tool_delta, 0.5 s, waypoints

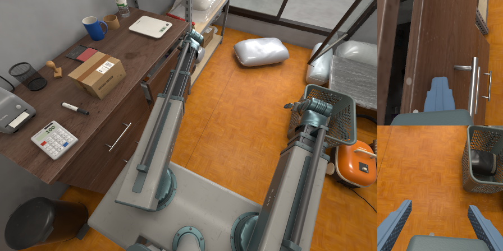R 510 628 444, 34 77 54, 89 -7 -46, 80. L -53 628 839, -33 77 55, 84 50 -20, 0. Camera 775, 0 87 50, 100 0 0

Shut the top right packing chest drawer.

R500500501500499500500 L499465521504498500501
